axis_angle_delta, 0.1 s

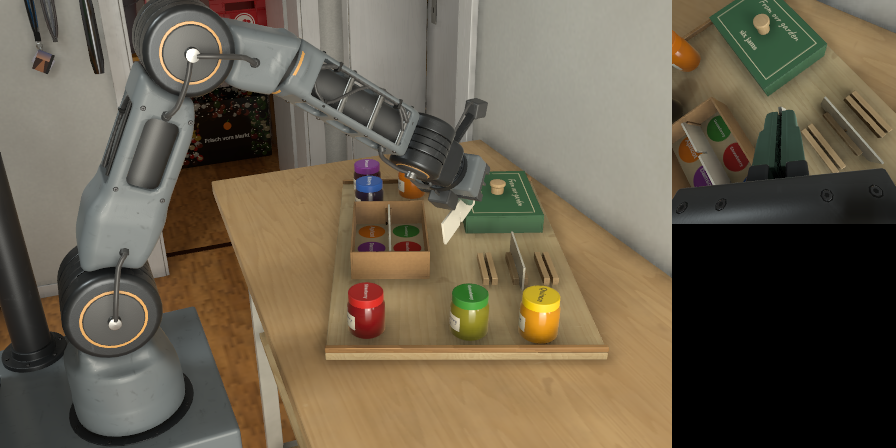R 598 91 135, 62 44 -65, 61 -79 4, 2. Camera 77 -798 613, 29 84 -46, 94 -35 -4

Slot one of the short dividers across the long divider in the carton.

position: -1.1 0.7 0.0; rotation: 0.15 -0.03 -0.99 9.7; gripper: 0.0
